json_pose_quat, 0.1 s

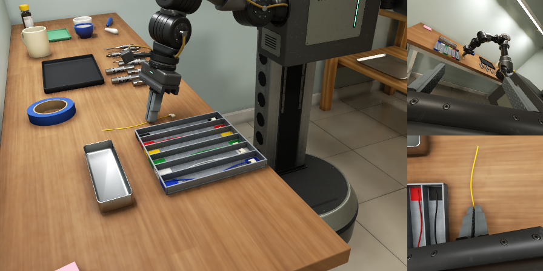R 295 -657 15, 7 -33 -94, -98 -20 0, 2. L 486 45 269, -28 -96 -7, -90 24 36, 110. Camera 1100 -839 436, -80 31 -51, 38 92 -4
{"right": {"position": [0.295, -0.657, 0.015], "rotation": [0.109, 0.764, -0.621, 0.133], "gripper": 0.002}, "left": {"position": [0.486, 0.045, 0.269], "rotation": [0.612, 0.539, -0.495, 0.301], "gripper": 0.110}}

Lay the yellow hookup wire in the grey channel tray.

{"right": {"position": [0.294, -0.658, 0.034], "rotation": [0.109, 0.765, -0.621, 0.132], "gripper": 0.006}, "left": {"position": [0.486, 0.044, 0.269]}}
